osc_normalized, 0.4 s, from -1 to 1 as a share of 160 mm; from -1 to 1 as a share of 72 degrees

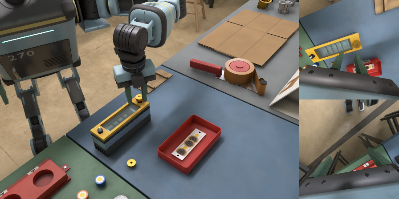R 394 -177 157, 0 0 -100, 0 100 0, 110. L 539 246 127, 0 0 -100, 10 99 0, 34. Base. Camera 1181 37 715, -70 27 -66, 40 91 -5

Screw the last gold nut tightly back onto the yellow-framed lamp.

[0.000, 0.000, 0.000, 0.000, 0.000, 0.000, -1.00, 0.468, -0.286, -0.149, 0.002, 0.000, 0.388, 0.18, 0.000, 0.000, 0.000]
